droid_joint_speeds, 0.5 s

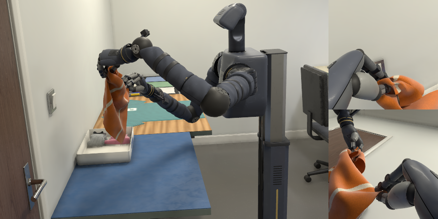R joints 28 18 -36 115 39 -3 -21, 545 41 403, 77 63 -8, -12 26 96, 0, tips 14 38 125, 23 48 125, 4 48 126, -13 47 121, -28 49 109. L joints 87 66 -55 101 96 -52 34, 582 240 510, 27 -61 -74, -90 11 -42, 0, tips 13 -36 125, 19 -52 126, 4 -50 126, -12 -47 122, -28 -49 109. Torso joints 732. Base. Camera 372 1731 748, 0 -97 -26, -100 1 -6

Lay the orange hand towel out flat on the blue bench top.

[0.22, -0.18, 0.27, 0.15, 0.04, -1.17, 0.43, 1.00, 0.000, 0.000, 0.000, 0.000, 0.000, 0.000, 0.000, 0.000, 0.000, 0.000, 0.000, 0.000, 0.000, 0.000, 0.000, -0.47, 0.18, -0.04, -0.02, 0.34, 0.37, -0.37, 1.00, 0.000, 0.000, 0.000, 0.000, 0.000, 0.000, 0.000, 0.000, 0.000, 0.000, 0.000, 0.000, 0.000, 0.000, 0.000, -0.003, 0.000, 0.000, 0.000]
